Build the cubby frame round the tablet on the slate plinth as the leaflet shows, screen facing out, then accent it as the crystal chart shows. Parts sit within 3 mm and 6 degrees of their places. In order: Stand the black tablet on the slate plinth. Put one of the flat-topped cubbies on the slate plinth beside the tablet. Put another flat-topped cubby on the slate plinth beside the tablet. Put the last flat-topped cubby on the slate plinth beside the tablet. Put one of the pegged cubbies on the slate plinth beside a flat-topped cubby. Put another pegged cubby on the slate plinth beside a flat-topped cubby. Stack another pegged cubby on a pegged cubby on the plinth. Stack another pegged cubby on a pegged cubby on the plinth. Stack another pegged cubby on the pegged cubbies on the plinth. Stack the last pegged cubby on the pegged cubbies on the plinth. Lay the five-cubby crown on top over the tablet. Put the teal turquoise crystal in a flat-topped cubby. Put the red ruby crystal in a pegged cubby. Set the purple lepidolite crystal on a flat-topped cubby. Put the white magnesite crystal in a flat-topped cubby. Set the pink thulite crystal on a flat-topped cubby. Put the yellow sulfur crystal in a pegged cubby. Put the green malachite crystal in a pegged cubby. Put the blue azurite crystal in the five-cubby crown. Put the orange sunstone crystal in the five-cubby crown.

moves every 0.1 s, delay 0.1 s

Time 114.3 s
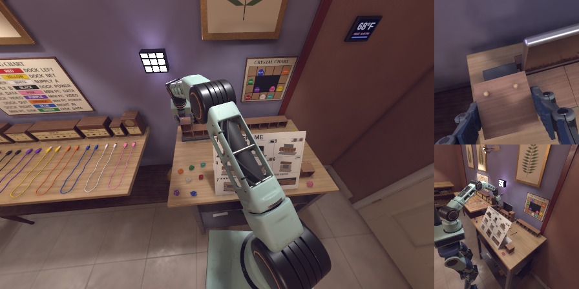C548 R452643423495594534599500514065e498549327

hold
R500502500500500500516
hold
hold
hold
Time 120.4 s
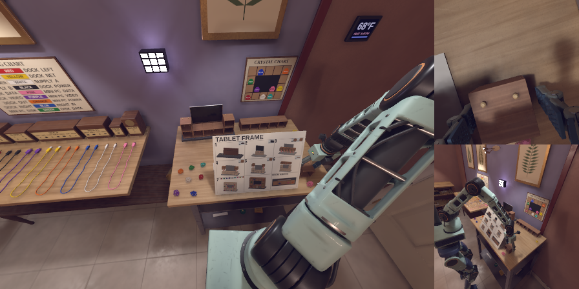C549 R619665356499599514600500505081e585529300

R499500499500500500476
hold
R500500500
hold
hold
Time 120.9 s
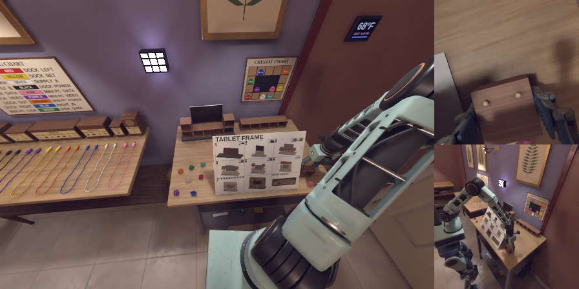C549 R619665356499599514600500505065e585529300

hold
hold
R500500500500500500490
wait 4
R502491504
R504481510
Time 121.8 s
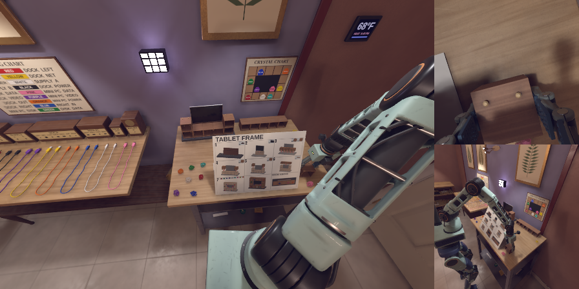C549 R619665356499599514600500505065e585529300

R504473520
R504468530
R498465538
R490464542500499500500
R479466541
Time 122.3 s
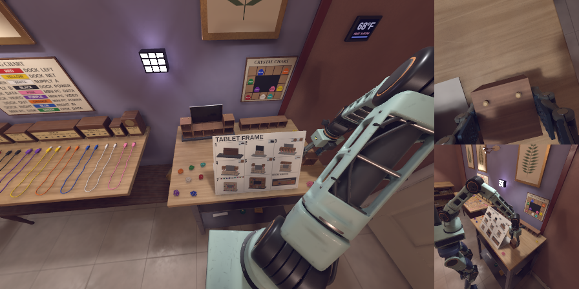C548 R619648371499599514600500505065e579527304

R469467538
R460469534501498500500
R455471530
R452474527500498500500
R449476526
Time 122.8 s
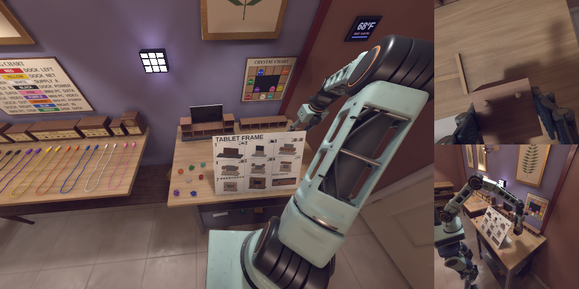C548 R600631390499599514600500507065e566523308

R447479524500498500500
R446481522
R445482523500498501500
R444484523500498501500
R444488522
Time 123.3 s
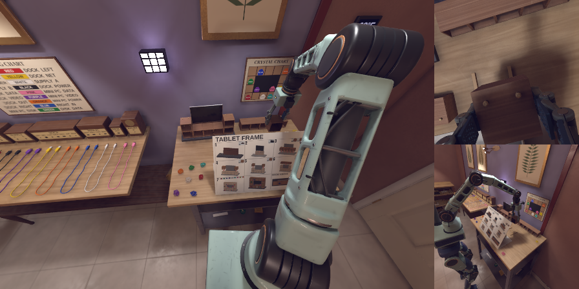C548 R570620403499599514599500511065e553522312

R444490522500498500500
R443492524
R444495526501499501500
R445500528501499501500
R449506530
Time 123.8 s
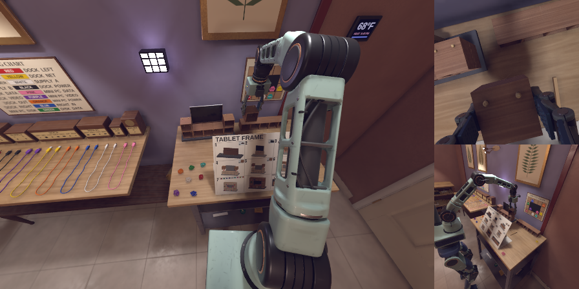C549 R539616416498599514599500513065e541529322

R457511531500499500500
R466514530
R477513523
R486510516
R495505508
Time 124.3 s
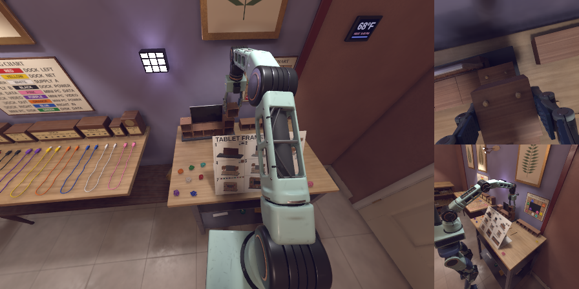C549 R521622430498599513599500514065e532546334

R499501503
hold
hold
R499504502
R498508504
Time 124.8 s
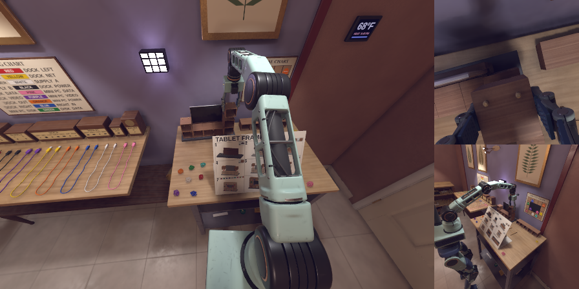C548 R520623432498599514599500514065e531547335

R497510505
R498509504501500500500
R499507503
R500506501
R500505500
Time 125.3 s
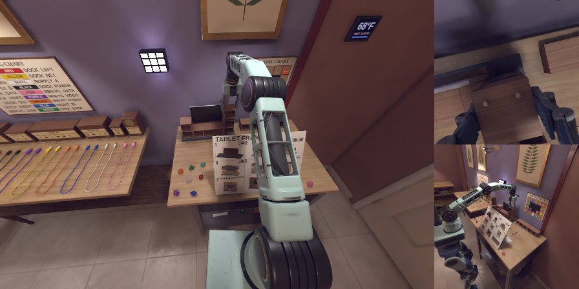C548 R519627434498599514599500514065e531550337

R500506500
R500505501
R500505501
hold
hold
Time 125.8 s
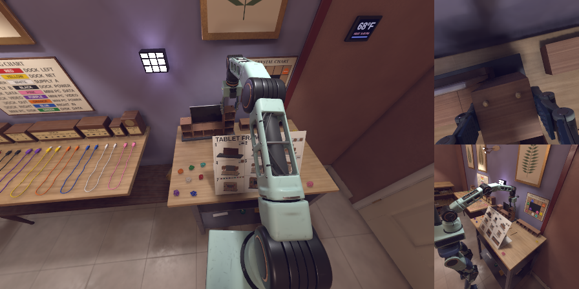C548 R518630434498599514599500514065e531551337

R500501500500500500515
hold
hold
hold
R501495499
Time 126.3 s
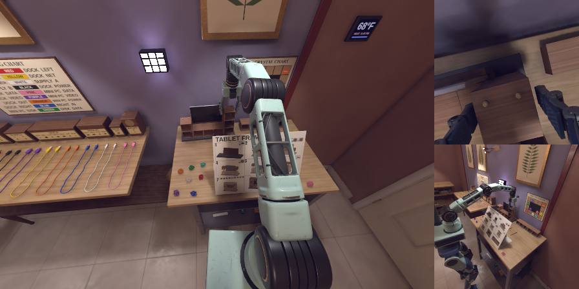C548 R518630434498599514599500514080e531551337

R501487498
R501480495500498500500
R501478491500494501500
R502480485500488501500
R502484480499480501500
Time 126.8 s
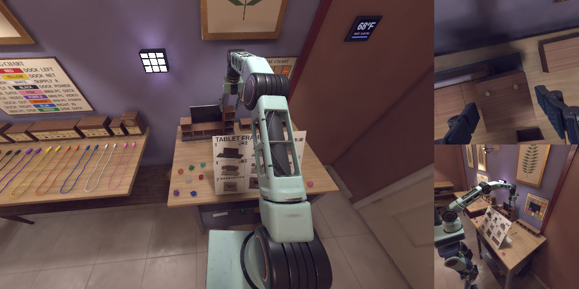C549 R519623432497599514598500518080e532546335

R502490476499474502500
R503495475498469503500
R504498476498467502500
R503499478498466502500
R502500478497466502500
